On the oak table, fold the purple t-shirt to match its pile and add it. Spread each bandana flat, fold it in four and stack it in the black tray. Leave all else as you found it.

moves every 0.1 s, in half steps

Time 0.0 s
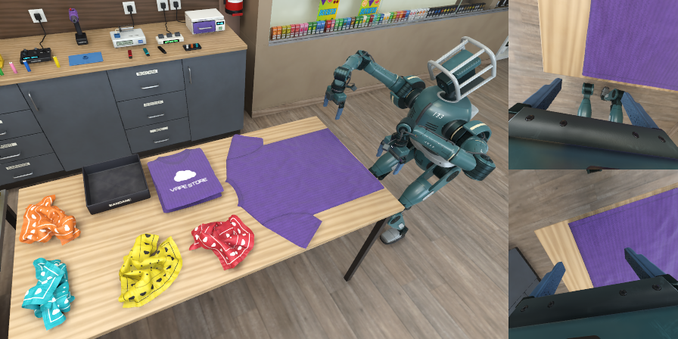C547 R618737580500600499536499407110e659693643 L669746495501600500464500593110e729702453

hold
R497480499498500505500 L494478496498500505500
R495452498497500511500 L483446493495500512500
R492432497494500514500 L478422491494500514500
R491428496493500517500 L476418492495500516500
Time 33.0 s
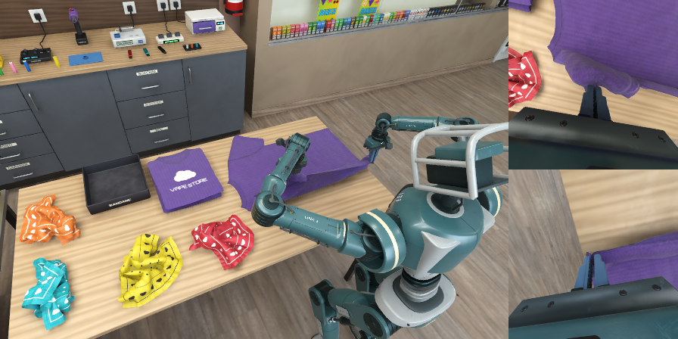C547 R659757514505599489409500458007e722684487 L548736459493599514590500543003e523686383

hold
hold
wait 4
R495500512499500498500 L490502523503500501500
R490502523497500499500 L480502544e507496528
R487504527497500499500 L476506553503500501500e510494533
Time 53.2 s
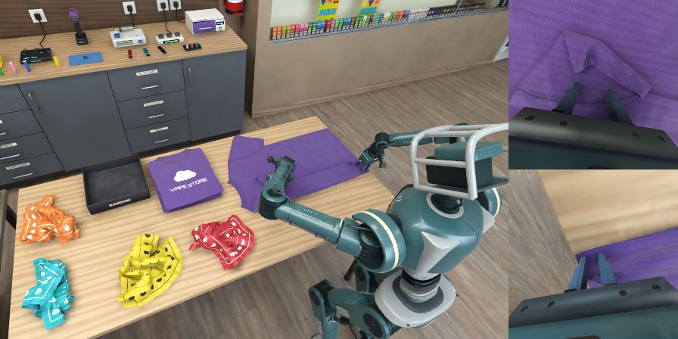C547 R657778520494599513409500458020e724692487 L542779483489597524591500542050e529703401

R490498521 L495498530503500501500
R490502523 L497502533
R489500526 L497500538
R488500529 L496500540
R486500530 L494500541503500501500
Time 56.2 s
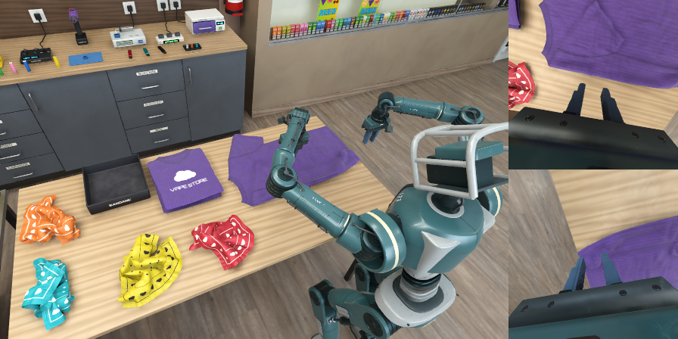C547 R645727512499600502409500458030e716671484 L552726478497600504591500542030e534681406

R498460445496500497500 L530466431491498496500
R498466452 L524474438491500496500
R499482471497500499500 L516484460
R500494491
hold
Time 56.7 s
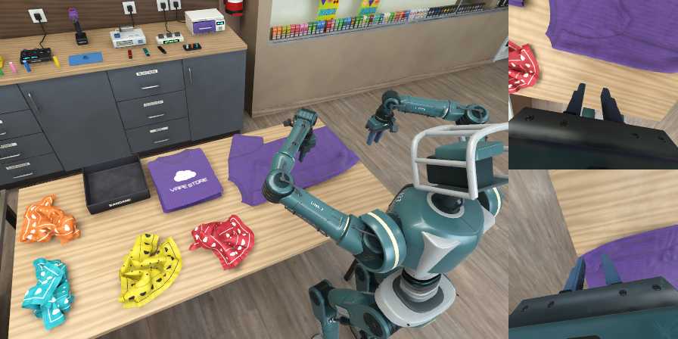C547 R645721504500600501409500458030e718667482 L557720468500600500591500543030e531679399

hold
R503518519 L493520504500500500520
R505536540 L485542506
R507548553 L480556508
R508554554 L480560508e494520496
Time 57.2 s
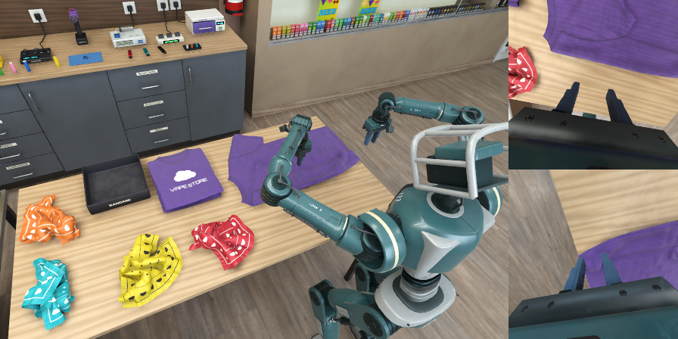C547 R646729513500600500409500458030e717671484 L554730469500600500591500542050e530683399

R509560556500500500500 L480566508
R507566557e484528513 L478572509
R506572555e481528512 L479576511
R505576549 L482578509
R505580545 L487580509
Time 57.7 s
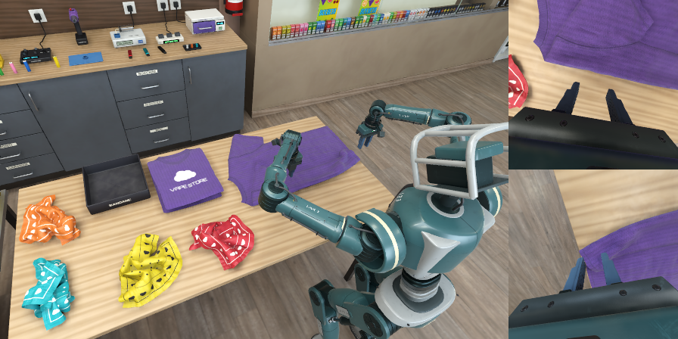C547 R648748527500600500409500458030e712680488 L548750471500600500590500543050e528691399

R502580539 L488580508
R502580530 L492578506
R501578524 L494574505e502528508
R501574520 L496568506
R499570516 L498564505
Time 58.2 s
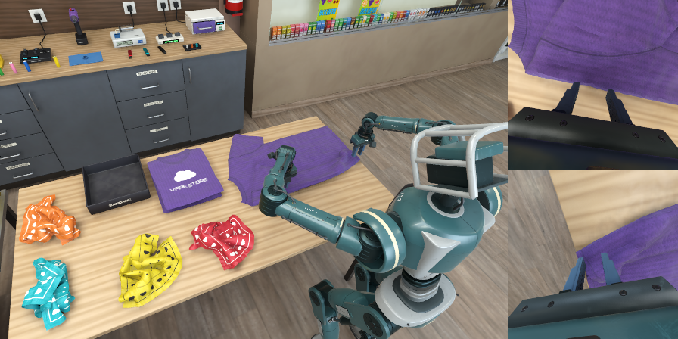C547 R648770534500600500409500458030e706692491 L546771473499600500591501543050e529699402

R498564510 L499558503
R499554507 L499548503
R502530504 L498528501
R500510500
hold
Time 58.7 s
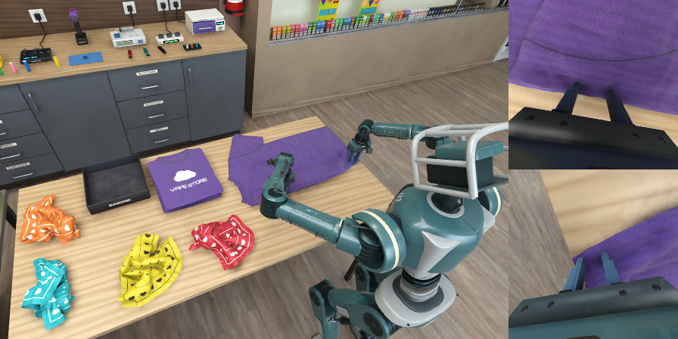C547 R648779536500600500409500458030e704698491 L546779473499600500591501542050e530705403

R500500500
hold
hold
R500502500 L500502500
R500504500 L500504500
L500504500
R500502500
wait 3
R500504500 L500504500
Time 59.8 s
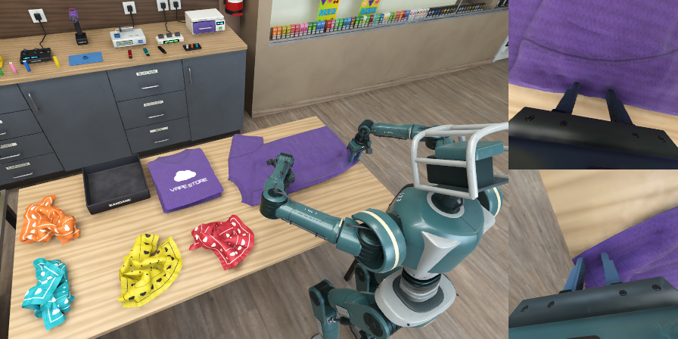C547 R648779536500600500409500458030e704699491 L546780473499600500591501542050e530705403

R500506500 L501506502
hold
L500504500
hold
hold
R503504492 L501504497
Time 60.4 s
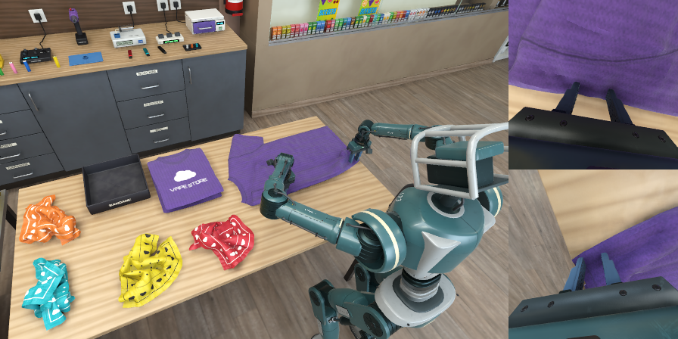C547 R648780535500600500409500458030e703699491 L546780473499600500591500542050e530705403

R505504484 L499504494
R507506478 L501504493
R509506478 L500504491
R510504479 L500504491499500498500
R509504478 L500504491
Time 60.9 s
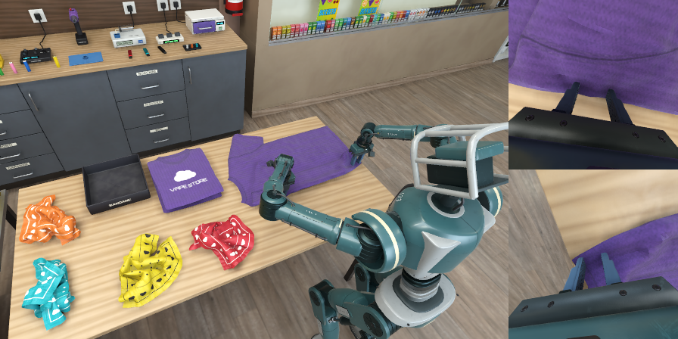C547 R650780530500600501409500458030e708697491 L546780471500600500590500543050e529705402

R507506478e513490498 L500504491
R507506478 L502502490
R507506478 L502504490
R509506478 L500504491
R509506478 L501502493
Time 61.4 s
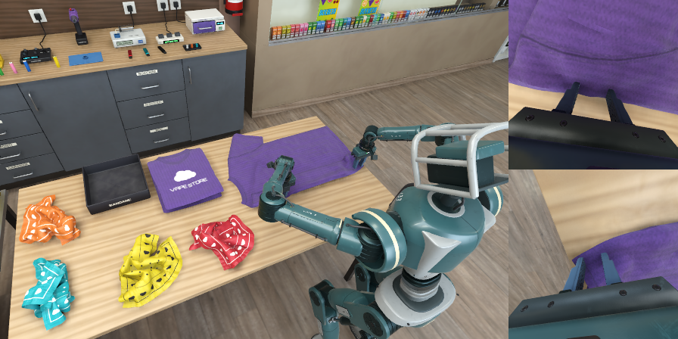C547 R652780525500600501409500458030e712695490 L547780469500600500590500543050e529705400

R509506478 L501502493
R510506479 L500504491
R510506479 L500504491
R509506478 L500502491
R507506478 L501502493
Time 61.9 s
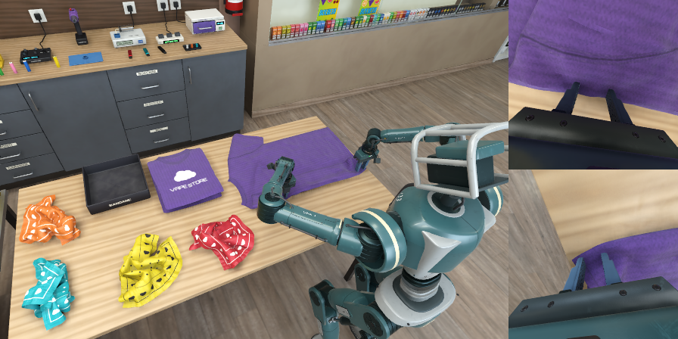C547 R653780520500600501409500458030e716694489 L547780467500600500591500543050e528704398

R506506486
L501504497
hold
hold
R501488497 L501484497
R501470497 L501466497
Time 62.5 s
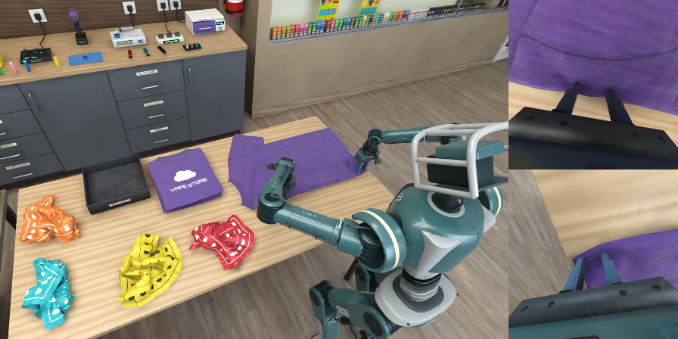C547 R654779518500600500409500458030e717693489 L547779467500600500591500543050e527704398

R502458499 L501456497e496476497
R502456499500502500500e507474496 L501456497501502502500e494476496
R499458498500508500500 L501458497500508500500e495478496
R499462498500514500500 L501462497500514500497
R503464496500522500500 L502464495500522500500
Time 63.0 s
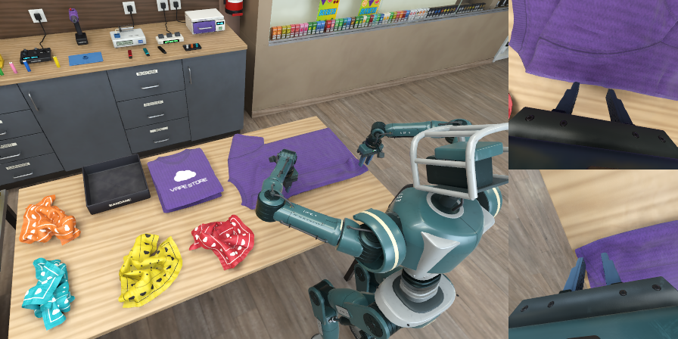C547 R654768518500600500407500463030e719688488 L547768466500600500593500537047e526698396

R503462496500528500500 L504462494500526500500
R504462494500530500500 L503462492500530500500
R503462492500530500500 L504460491500532500497
R504460491500532500500 L505460488498532501500
R505460488500532500500 L506460486498532501500
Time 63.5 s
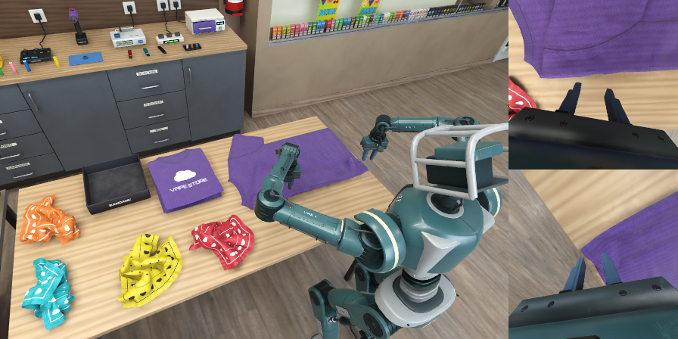C547 R655757516500600500400500491030e722683486 L548757464500600500600500510044e525694393

R506460486500534500500 L507460483500532500500
R510460484500534500497e515476490 L509460482500534500496
R510462484500534500500e512472489 L508460480500536500500
R511464481500534500500e512476489 L509464478500536500500
R511464478498536501500e519484488 L510466475500534500500
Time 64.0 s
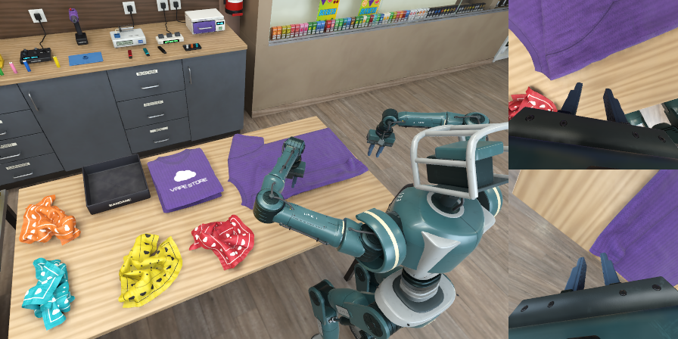C547 R657746512500600501403500523027e726676483 L551746459500600500597500477040e524690389

R512466476498536501500 L511466474498534501496
R512468476500534500500 L513468473498534501500
R512470476500534500500 L512470471500534500500
R513472473500534500500 L513474469500534500500
R514476470499532498500 L515476468500534500496
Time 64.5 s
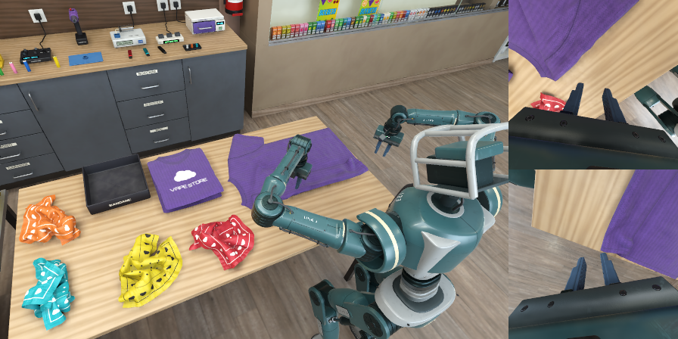C547 R661737505500600500416500554027e732673480 L554737451500600500585500447036e523688383

R515480472500532500500 L515478468500532500500
R517482471500532500500 L515482468498530501500e496490479
R517484471500530500500 L515486468498530501500e496492479
R515486472500528500500 L515486468500528500496e497492477
R514490470500528500500 L512490467500526500500e497498477
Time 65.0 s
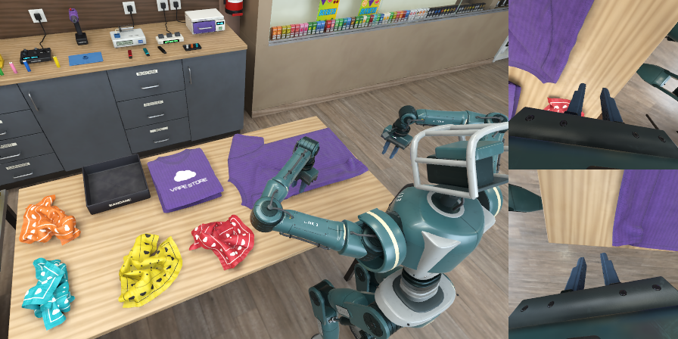C547 R665732497500600500435499576027e738671476 L558732442500600500566500425028e522686377

R514492470499526498500 L513492469500526500500
R515494472499524498500 L514494470500524500500
R514496475498522501500e518496486 L514496470498524501500
R514498475498520501500 L512498471498522501500
R511500478500518500500 L510498477500518500497
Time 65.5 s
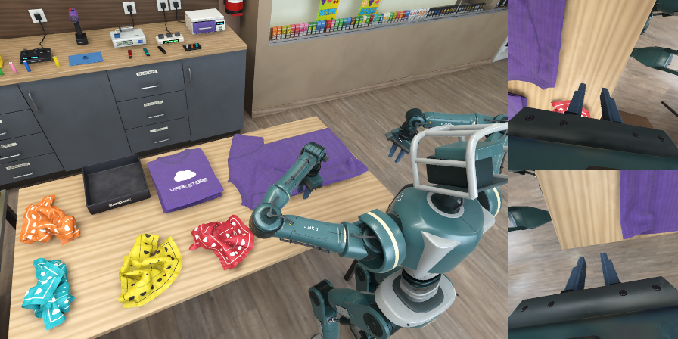C547 R669731490500600500453500588027e743671472 L562731434500600500546500411028e521687372

R507500487 L506500486500510500497
R503500496500504500500
hold
hold
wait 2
B499499500
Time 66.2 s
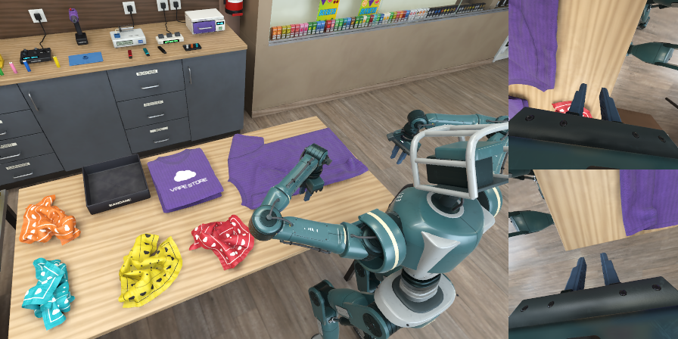C547 R670731488500600500458500591027e744671472 L563731432500600500542500409025e521687371

B498496500
B496492500
B495487500
B493483500
B491479500
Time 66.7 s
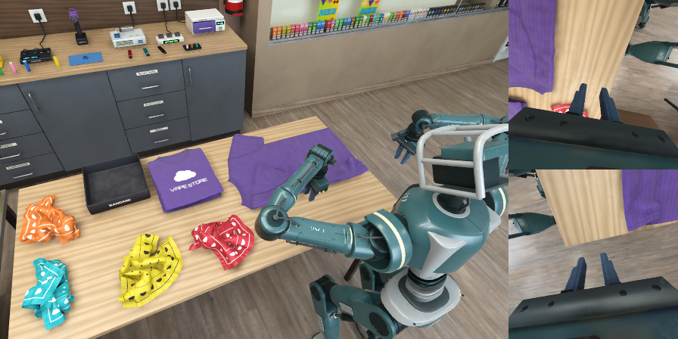C547 R676731488500600500458500591027e750671472 L568731432500600500542500409025e527687371

B489476500
B487473500
B486470500
B485468499
B484466499
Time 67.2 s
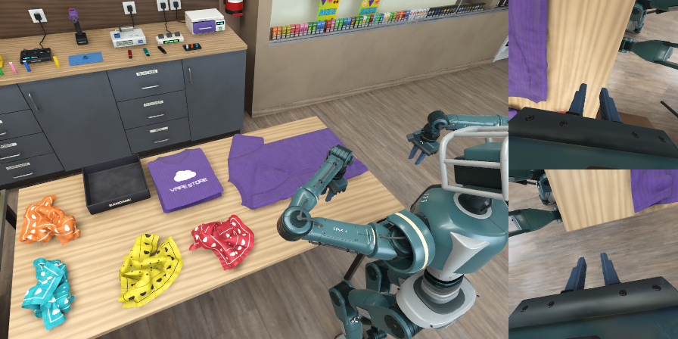C547 R693731488500600500458500591027e767671472 L585731432500600500542500409025e543687372

B484464500
B484463500
B483462500
B483462500
B483463500
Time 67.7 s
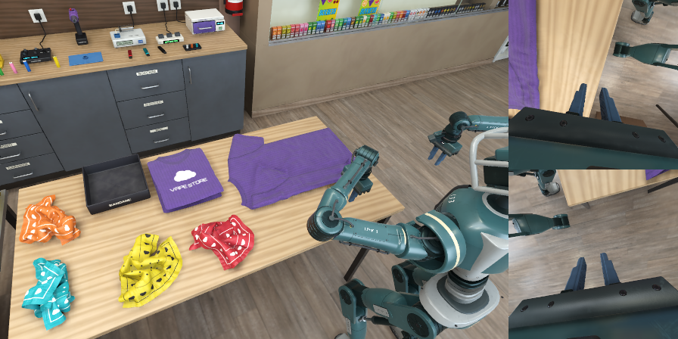C547 R716731488500600500458500591027e789671472 L608731432500600500542500409025e566687372

B483464499
B484466499
B485468500
B487470500
B488472500
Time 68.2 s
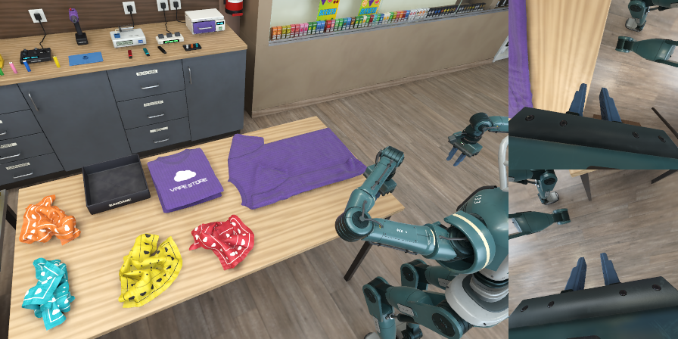C547 R736731489500600500458500591027e810671472 L628731433499600500542500409025e586687372

B489475500
B490479500
B492483500
B494487500
B496491500
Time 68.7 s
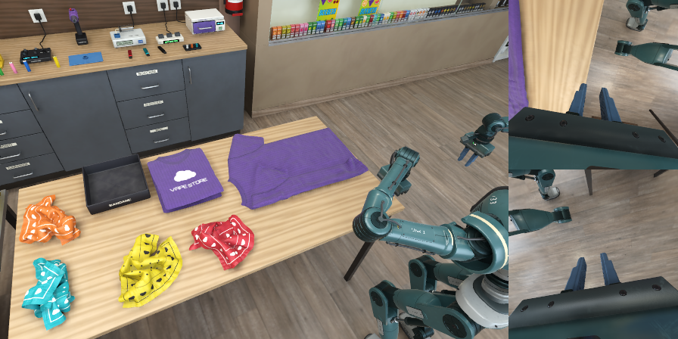C547 R748731489500600500458500591027e822671472 L640731433499600500542500409025e598687372

B498495500
hold
B500499501
B501498503
B502495505
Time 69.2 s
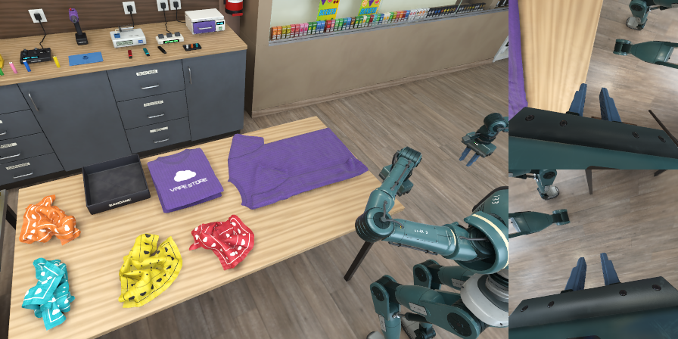C547 R749731489500600500458500591027e823671473 L642731433500600500543500410025e600687372

B502493506
B502492507
B502491509
B503489511
B503488512
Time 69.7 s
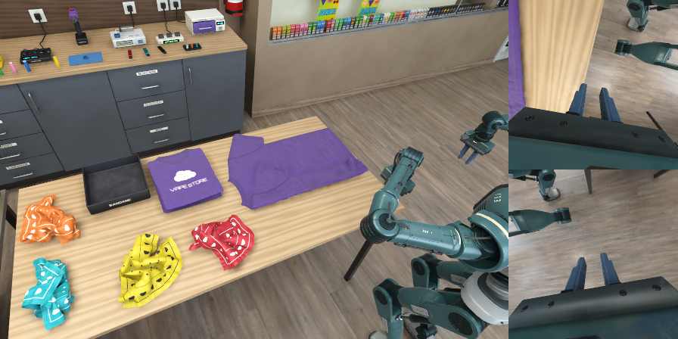C547 R749731493500600500455500589027e824671479 L644731433500600500545500411025e604687371

B504486513
B504485515
B505483516
B505482518
B506480519
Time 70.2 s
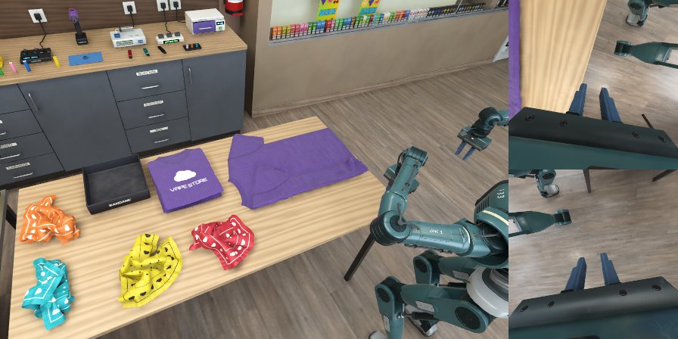C547 R749731499500600500450500587027e824671490 L647731434500600500551500414025e611687370

B506479520
B506478522
B507477523
B508475524
B508474525
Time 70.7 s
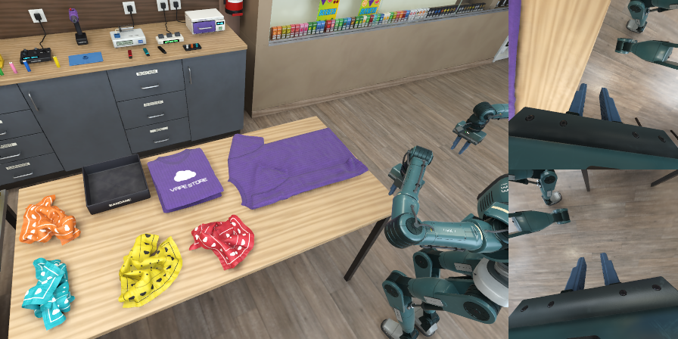C547 R749731509500600500443500582027e824671506 L652731435500600500558500418025e622687368

B508473527
B508472528
B508471529
B509470530
B510469531
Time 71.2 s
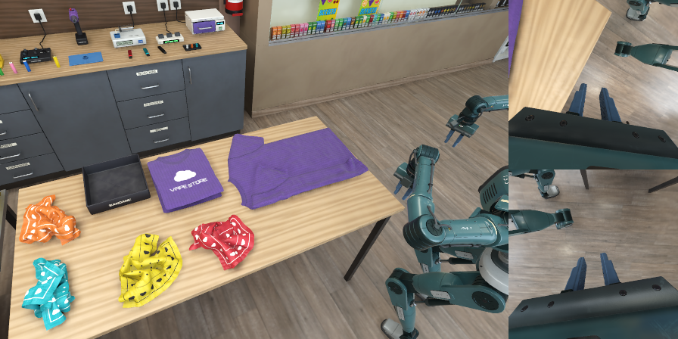C547 R746731521500600500434500575027e822671526 L659731437500600500566500425025e636687367

B510467531
B510466532
B510466534
B510466535
B511465535
